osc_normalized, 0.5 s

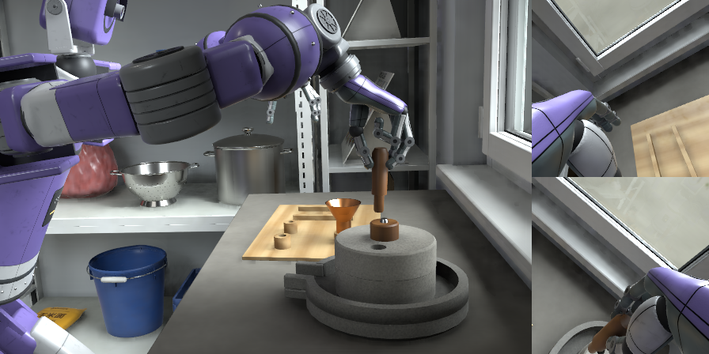R 605 -168 215, 0 1 -100, 100 -1 0, 17, tips 15 32 124, 24 65 125, 6 62 125, -10 42 56. L 518 301 243, -1 0 -100, -100 0 1, 92, tips 15 7 124, 21 -101 125, 4 -100 125, -12 -101 121. Base. Camera 387 -1031 373, 4 98 -20, 100 -6 -5

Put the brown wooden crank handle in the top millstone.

[0.066, -0.108, -0.051, -0.008, 0.005, -0.045, 0.95, 0.000, 0.000, 0.000, 0.000, 0.000, 0.000, 0.000, 0.000, 0.000, 0.000, 0.000, 0.000, 0.000, 0.000, 0.000, 0.000, 0.000, 0.000, -0.93, 0.000, 0.000, 0.000, 0.000, 0.000, 0.000, 0.000, 0.000, 0.000, 0.000, 0.000, 0.000, 0.000, 0.000, 0.000]
